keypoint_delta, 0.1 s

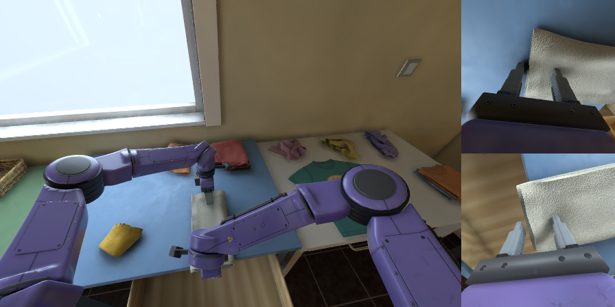R -56 606 178, -2 99 15, -13 -15 98, 52. L -89 606 420, 2 99 -14, 14 -14 -98, 51. Base. Head 9 41. Camera 1453, 0 66 75, 100 0 0

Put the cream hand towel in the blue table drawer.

R500502501498500515501501493 L500505499498499508501498486 B500500500
